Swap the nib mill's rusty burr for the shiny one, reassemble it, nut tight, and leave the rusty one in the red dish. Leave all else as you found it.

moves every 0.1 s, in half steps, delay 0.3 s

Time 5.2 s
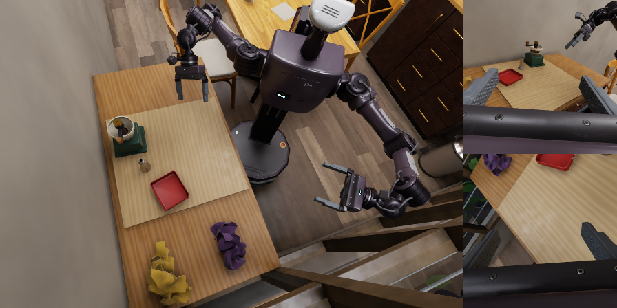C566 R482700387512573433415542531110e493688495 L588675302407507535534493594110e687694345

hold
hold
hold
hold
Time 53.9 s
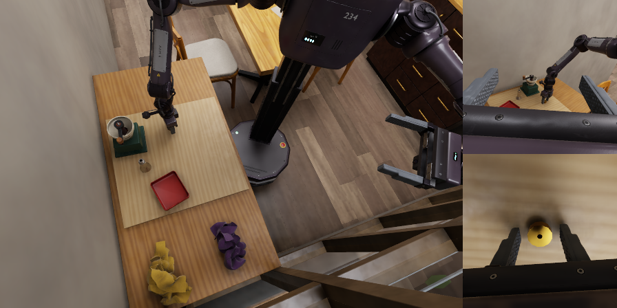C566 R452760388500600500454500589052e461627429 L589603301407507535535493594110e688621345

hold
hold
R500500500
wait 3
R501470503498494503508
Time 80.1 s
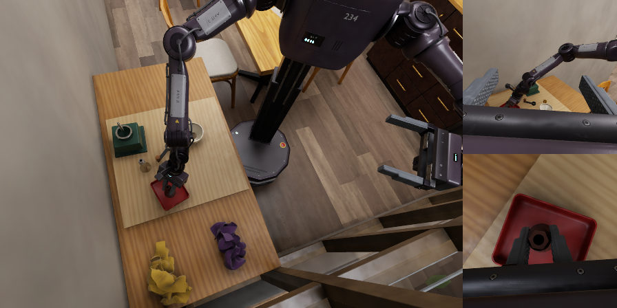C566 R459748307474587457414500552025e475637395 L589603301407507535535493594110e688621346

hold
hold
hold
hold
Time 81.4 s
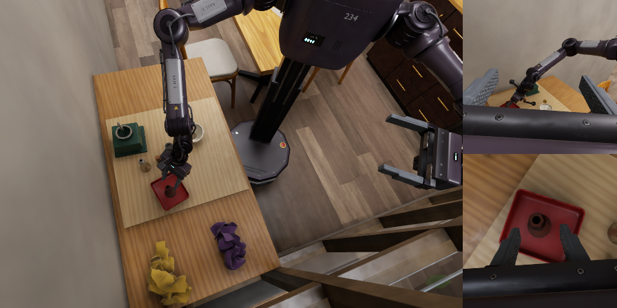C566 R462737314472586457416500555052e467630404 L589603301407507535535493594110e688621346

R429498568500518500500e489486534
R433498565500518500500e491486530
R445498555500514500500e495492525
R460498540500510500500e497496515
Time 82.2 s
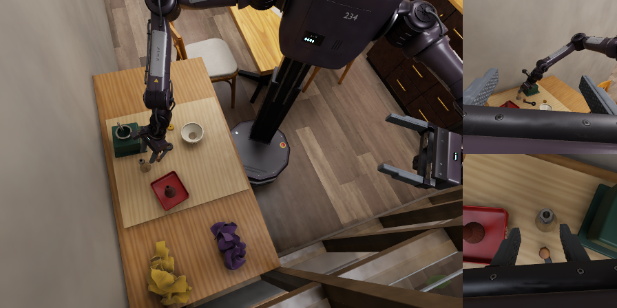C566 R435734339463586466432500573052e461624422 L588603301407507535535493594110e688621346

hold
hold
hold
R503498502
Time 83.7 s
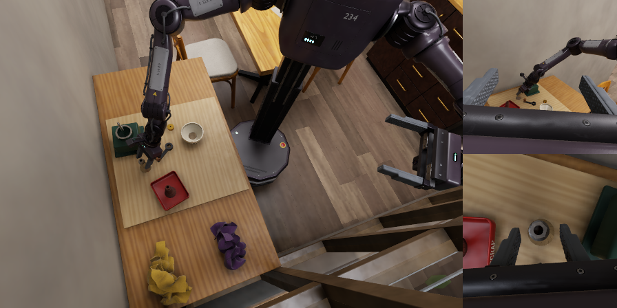C566 R429747336463587466433500574052e464631413 L588603301407507535535493594110e688621345

hold
R503496502500500500460
R502498501500500500460
R502498501500500500460
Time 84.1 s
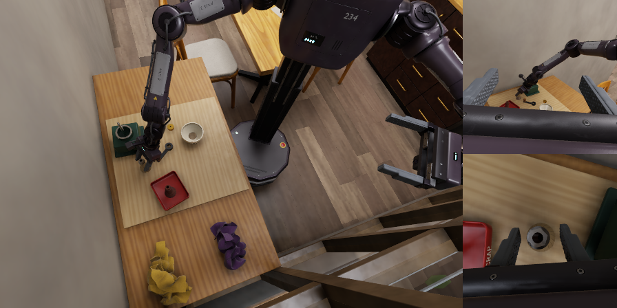C566 R428749335463586466433500574052e466634411 L589603301407507535535493594110e688621346

R502498501500500500460
R502496501500500500466
hold
hold
hold
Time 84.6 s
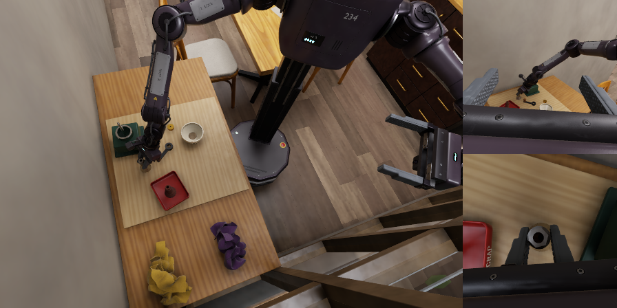C566 R428749335463586466433500574025e466634411 L588603301407507535535493594110e688621346

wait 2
R503496502
R503492502
R502470504
R501448503499504502500
R497434508499516502500
R494434515500528500500
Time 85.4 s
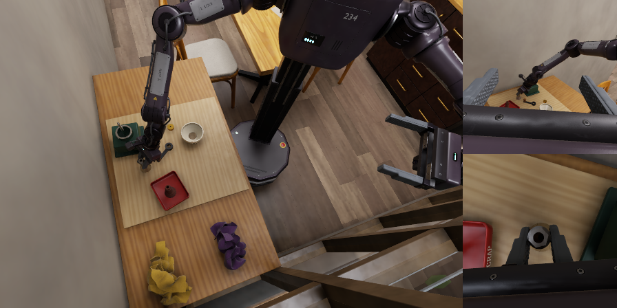C566 R428749335463587466433500574025e466634411 L588603301407507535535493594110e688621346

R488434521500534500500
R486436524500536500500
R483436527500536500500
R483436527500536500500
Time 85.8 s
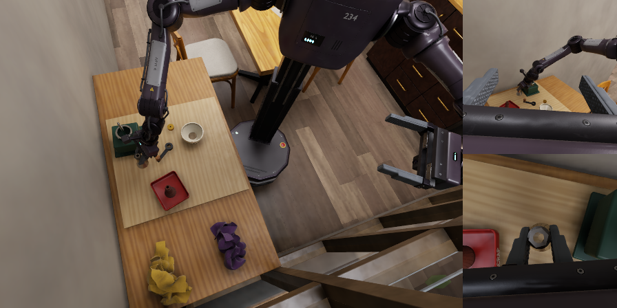C566 R427737337459586471442500581025e463627416 L588603301407507535535493594110e688621346

R485436529500536500500
R486436527500534500500
R485436529500536500500e498482492
R485438529500536500500
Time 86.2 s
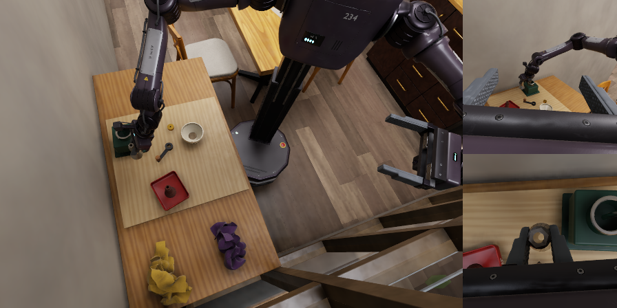C566 R423723342453586483466500594025e461623419 L588603301407507535535493594110e688621346

R483438532500536500500
R482444536500536500500
R475464546502534501500
R469486556502534501500
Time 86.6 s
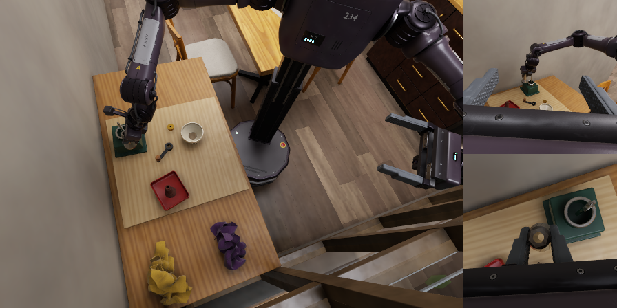C566 R419710348450587496492500600025e461619420 L588603301407507535535493594110e688621346

R465496558500536500500
R466498557500534500500
R473498549499526502500
R482496536499520502500
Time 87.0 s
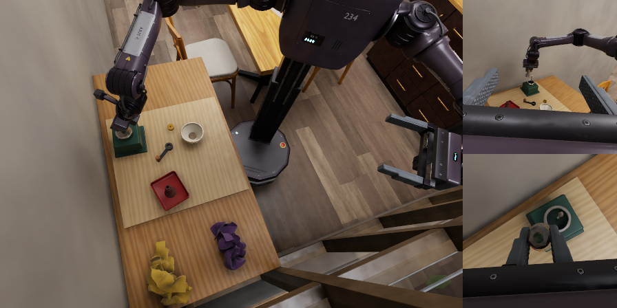C566 R413702357451586509519500598025e460618420 L589603301407507535535493594110e688621346

R492494522500512500500
hold
hold
hold
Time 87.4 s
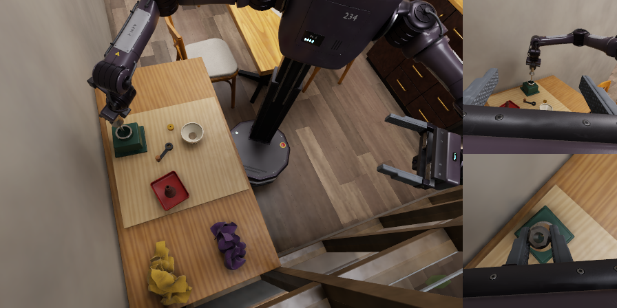C566 R406703368454586519539501592025e460618421 L588603301407507535535493594110e688621346

hold
hold
R502508501
R502522501
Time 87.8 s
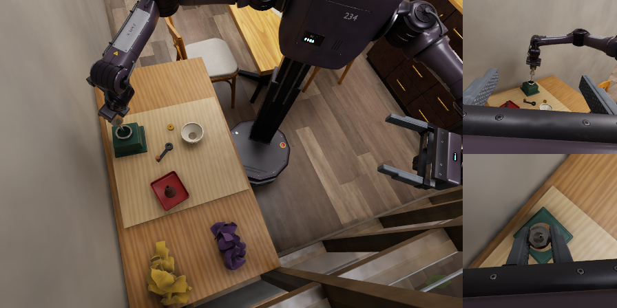C566 R406702368454587520541500591025e460618421 L588603301407507535535493594110e688621346

R504532501
R504540501
R504558501
R502574504
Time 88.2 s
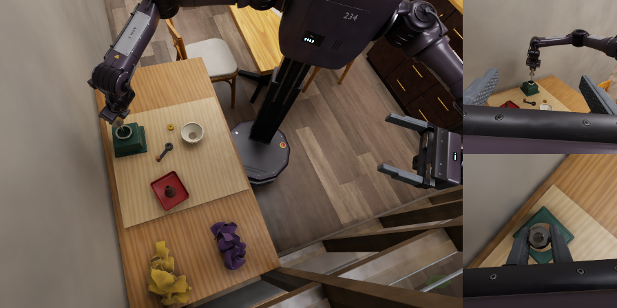C566 R406706368454587520541500591025e461619420 L588603301407507535535493594110e688621346

R503572502
R503558502
R503542502
R503528502
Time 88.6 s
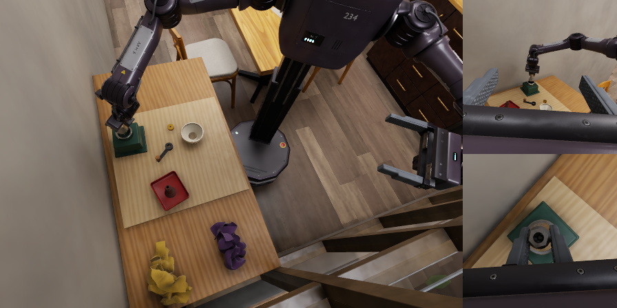C566 R406721368454587520541500591025e462624416 L588603301407507535535493594110e688621346

R503514502
R503504502500500500527
R503500502
hold
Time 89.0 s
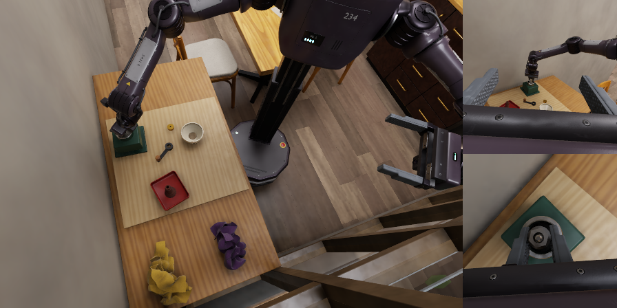C566 R406730368454587520541500591025e464629412 L588603301407507535535493594110e688621346

hold
hold
hold
hold
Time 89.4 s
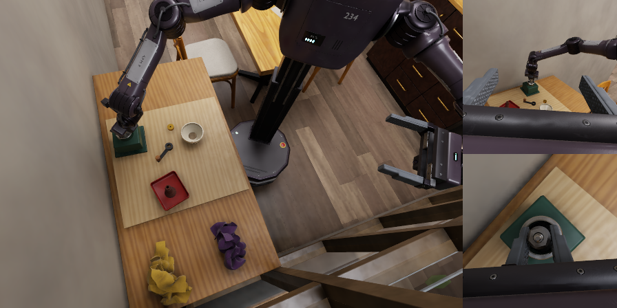C566 R406731368454587520541500591033e465630411 L589603301407507535535493594110e688621346

hold
hold
hold
R504496501
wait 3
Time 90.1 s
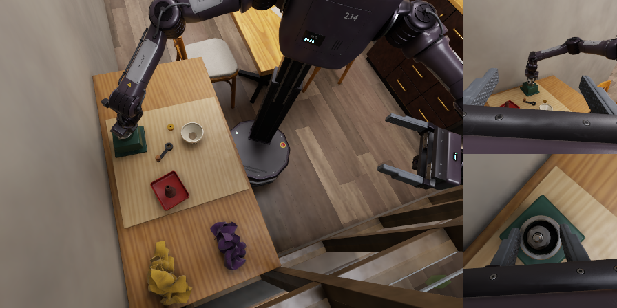C566 R406731368454587520541500591052e465630411 L588603301407507535535493594110e688621346

R515470496e497484498
R531444490500498500540e490470508
R539430486500488500540
R545434487502478501540
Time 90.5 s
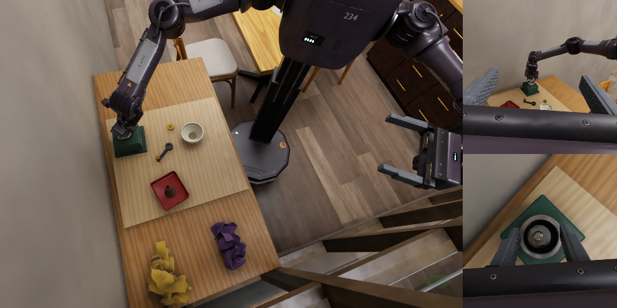C566 R406730368454587520541500591052e465630411 L588603301407507535535493594110e688621346

R562460499501470503540
R577494512500466500540
R583516521500464500540
R583526524500462500526
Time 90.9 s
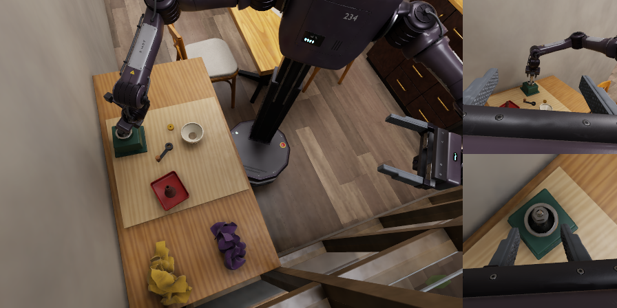C566 R415717364452586515529500596062e461622418 L589603301407507535535493594110e688622346

R583530524500462500500
R583530524500464500500
R586528523501464498500
R585528525501462498500
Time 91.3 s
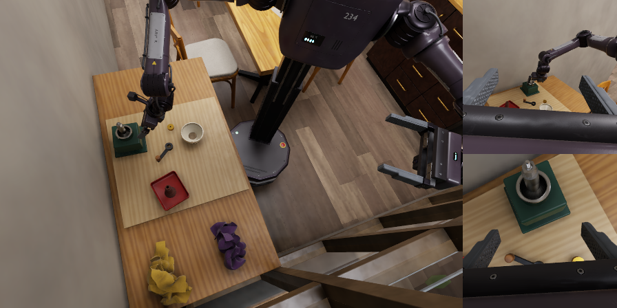C566 R433720369449586501501500600109e460619430 L589603301407507535535493594110e688621345

R585528525500462500500
R585530525500464500500
R585530525498464499500
R583530524498462499500
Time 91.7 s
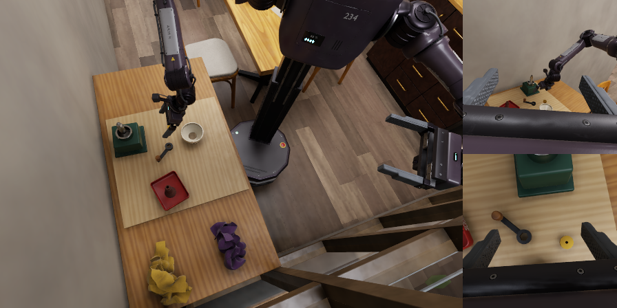C566 R452727374451586487473499596109e460618438 L589603301407507535535493594110e688621345

R583528524500462500500
R582528522500464500500
R570522519498470499500
R553516515498478499500
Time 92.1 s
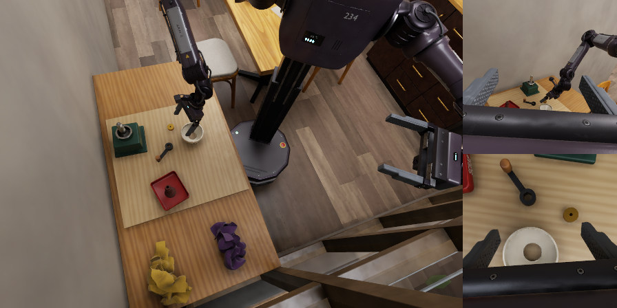C566 R470734379457586474447499585109e460618442 L589603301407507535535493594110e688621345

R529508508498488499500
R508502503
R502500501
hold
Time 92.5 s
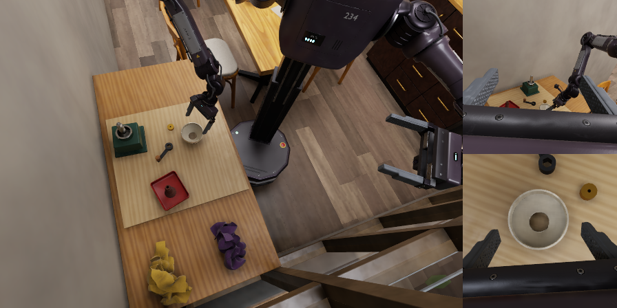C566 R484739383463587466432500573109e460621441 L589603301407507535535493594110e688621345

R500502500
R490522493e500512476
R481544485
R478550480499500502500
R481548482
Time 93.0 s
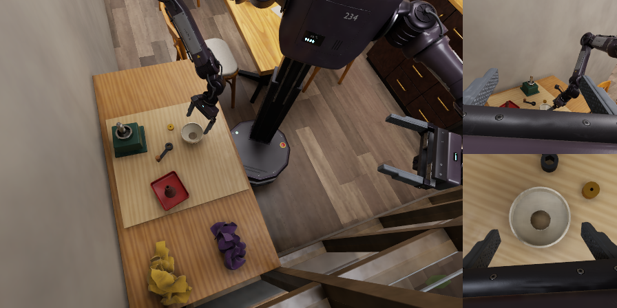C566 R484739383464587465431500573109e461622440 L589603301407507535535493594110e687621345

R485536487
R490524493
R495510497
R500502500
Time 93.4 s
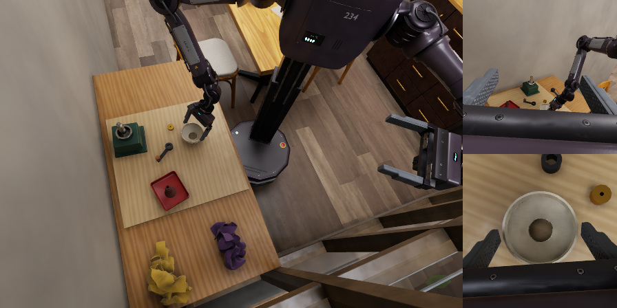C566 R479749379463586465431500573109e461628433 L589603301407507535535493594110e688621345

hold
R502498501500500500460
R502498501500500500460
R501498503500500500460
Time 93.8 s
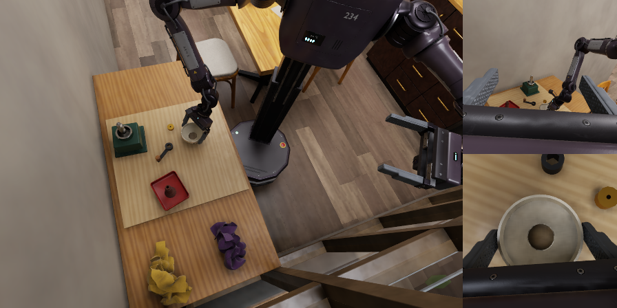C566 R478753377463586465431500573109e462630431 L589603301407507535535493594110e688621345

hold
R501500503500500500460
R502500501500500500490
R502500501500500500490
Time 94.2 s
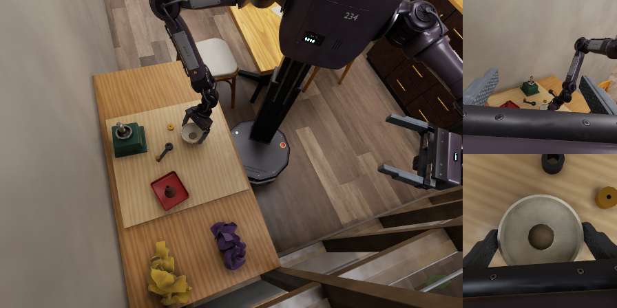C566 R478753377463586465431500573106e462630431 L589603301407507535535493594110e688621345

R502500501500500500490
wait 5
R501472503
R499442502
R493420500500506500500
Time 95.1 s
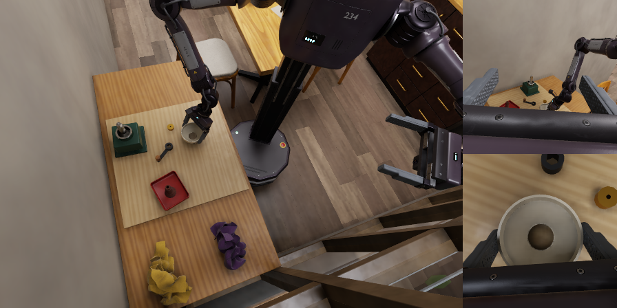C566 R478753377463586465431500573103e462630431 L589603301407507535535493594110e688621345

R484408501500512500500
R477400501499514502500
R474398499499516502500
R471396497500516500500
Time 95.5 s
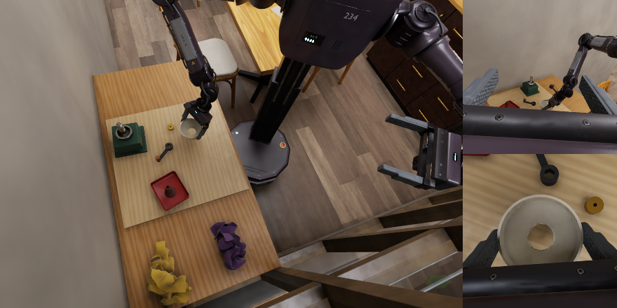C566 R477740377462586467433500575103e460623437 L588603301407507535535493594110e688621345

R469398496500516500500
R466398496500516500500
R460402499502516501500
R443414497502516501500e509498518
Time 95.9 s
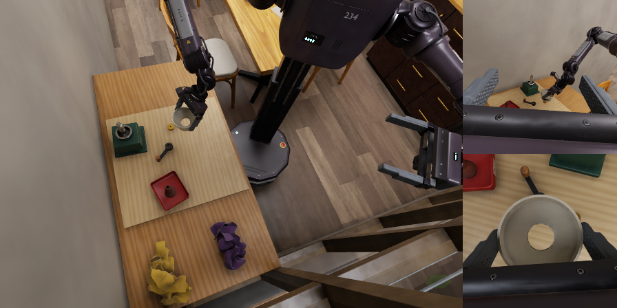C566 R471717376459586471442500582103e461612449 L589603301407507535535493594110e688621345

R425428492500516500500e503504517
R409452488499516502500
R400476487499516502500
R397490484500514500500
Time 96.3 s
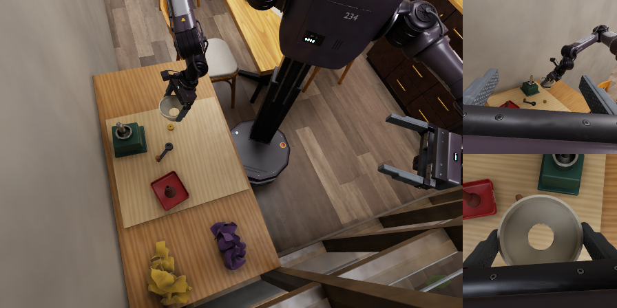C566 R460697375456586476452500588103e463608456 L589603301407507535535493594110e688621345

R397498484500514500500
R398508486499516502500
R400518487499516502500
R406530488499514502500
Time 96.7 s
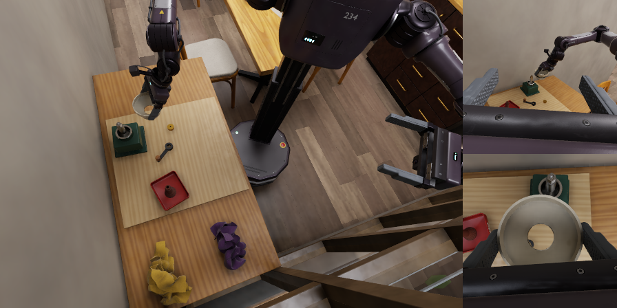C566 R437693372453587482463500593103e463609456 L588603301407507535535493594110e688621345

R414540491499514502500
R432540492499512502500
R453534494499508502500
R477518499
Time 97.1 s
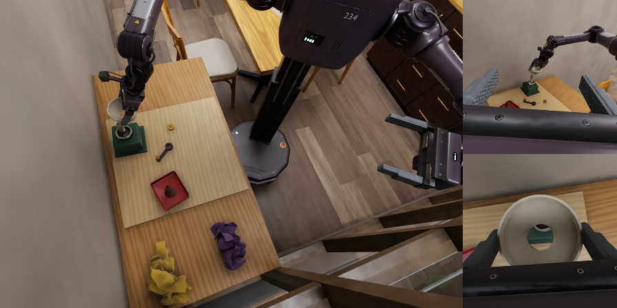C566 R415699368451586487474500597103e461611448 L588603301407507535535493594110e688621345

R496504502500502500500
hold
hold
R504514501
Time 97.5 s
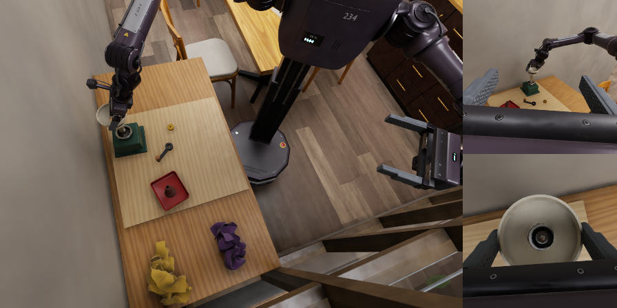C566 R405705367451586489479500598103e460614441 L588603301407507535535493594110e688621346

R504534501
R504554501
R502566501
R503564502
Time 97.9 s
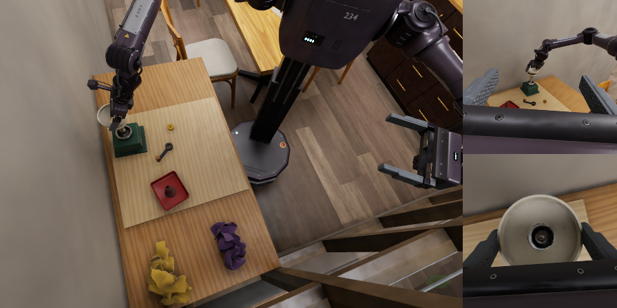C566 R406708367451586490480500598103e460614440 L589603301407507535535493594110e688621346

R505552503
R505536503
R503526502e501512474
R503520502e500506478
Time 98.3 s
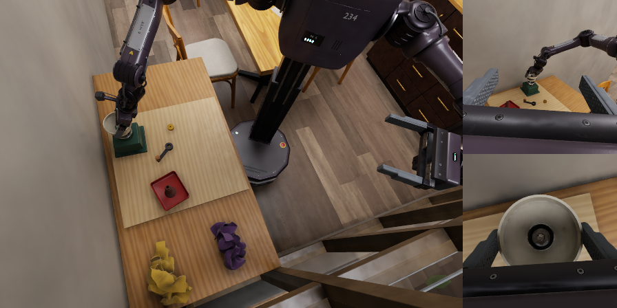C566 R406722367451586490480500598103e460618435 L588603301407507535535493594110e688621345

R503516499
R502510501
R503504502500500500510
hold
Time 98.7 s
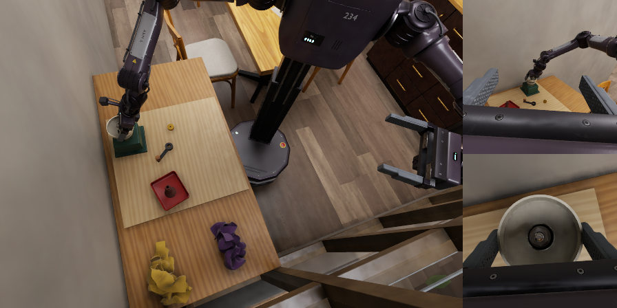C566 R406729367451586490480500598103e460620431 L588603301407507535535493594110e688621346

hold
hold
hold
hold
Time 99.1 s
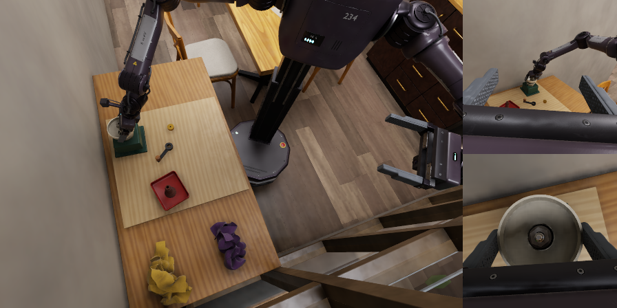C566 R406730367451586490480500598107e460621430 L588603301407507535535493594110e688621345

R517474504
R532450507500498500460
R545440509499486502460
R558446508502474501460
R573464504502468501460
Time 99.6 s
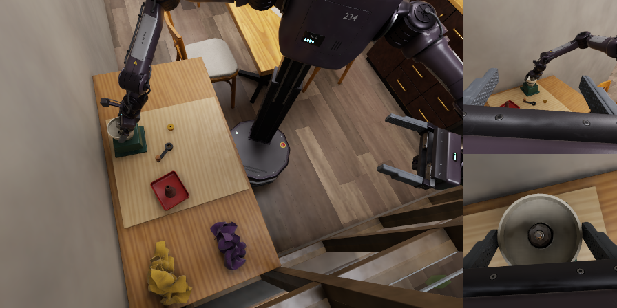C566 R407728367451587490480500598110e460620432 L588603301407507535535493594110e688621345

R584488502500466500470
R589502501500466500500
R588508500500466500500
R577530502501466498500
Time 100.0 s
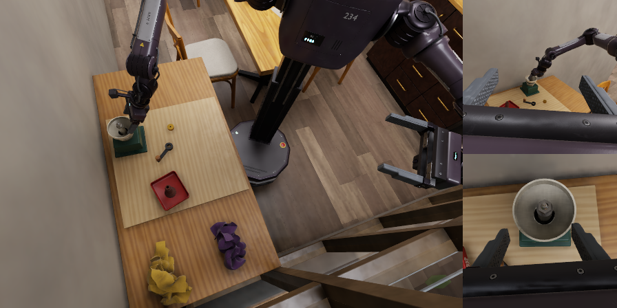C566 R419717368452586482464499593076e460614444 L589603302407507535535493594110e688621346

R564556503501466498500
R558568501498466499500
R553570500498466499500
R550570501500466500500
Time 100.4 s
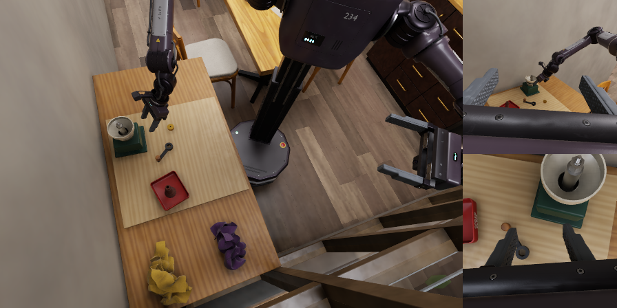C566 R438720368459586471441499581060e461612449 L589603301407507535535493594110e688621345

R549566502500468500500
R542554502500472500500
R532540503500480500500
R518520503500490500500
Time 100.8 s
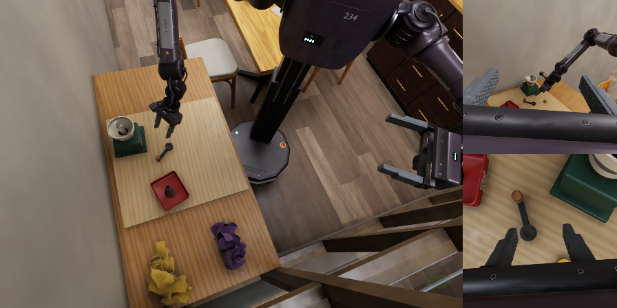C566 R449736368468587461422499563060e460616444 L588603301407507535535493594110e688621345

hold
R502498501
hold
hold
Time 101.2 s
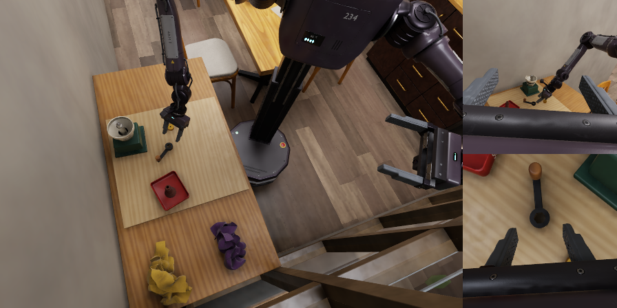C566 R456746369475587457413499550060e460621440 L588603301407507535535493594110e688621345

hold
R500498500
R499500502
hold
R502498501
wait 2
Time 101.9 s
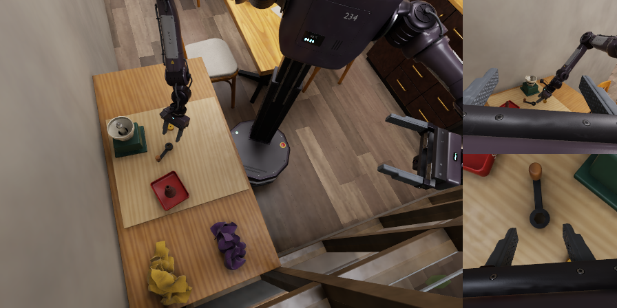C566 R456746368475587457413499550060e460621440 L589603301407507535535493594110e688621345

R494520491497498501500
R489544480e502532455
R489550478
R487540476
R492532487
